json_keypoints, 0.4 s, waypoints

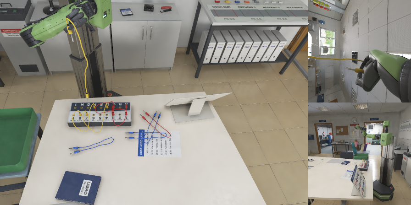R 373 -552 868, -3 -99 -10, 75 -9 65, 1, tips 17 37 105, 18 60 107, 6 46 62, -10 44 56. Base. Camera 974 -1055 1358, -24 59 -77, 88 47 8
{"arm": {"points": [376.7, -432.4, 880.1, 365.5, -550.8, 861.2, 381.1, -552.6, 874.7], "thumb": [16.9, 37.1, 105.2], "index": [18.1, 60.2, 107.5], "middle": [6.2, 45.6, 62.5], "ring": [-10.1, 43.7, 55.5]}, "base": [0.0, 0.0, 0.000]}

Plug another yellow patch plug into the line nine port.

{"arm": {"points": [377.5, -432.2, 880.0, 366.6, -550.6, 861.3, 381.6, -552.4, 874.3], "thumb": [18.0, 45.2, 101.3], "index": [19.5, 51.2, 102.6], "middle": [6.2, 45.9, 62.1], "ring": [-10.9, 43.6, 55.1]}, "base": [-0.3, 0.0, -0.114]}
